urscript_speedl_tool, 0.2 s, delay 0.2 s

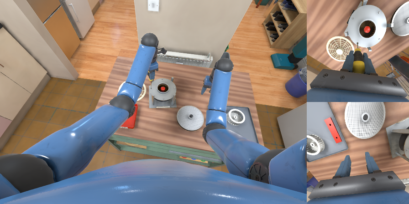R 326 704 459, -1 100 0, -97 -1 23, 44. L -15 632 534, 0 100 -1, 42 -1 -91, 27. Base. Head -1 61. Camera 873, 0 87 49, 100 0 0

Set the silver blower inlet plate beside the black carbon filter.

speedl(in_tool([0.000, 0.000, 0.000, 0.00, 0.00, 0.00]), a=5) # right
rq_move(135) # right
speedl(in_tool([-0.002, 0.001, 0.000, -0.01, 0.01, -0.12]), a=5) # left
rq_move(254) # left
set_base([0.000, 0.000, 0.00])
set_head([0.00, 0.00])
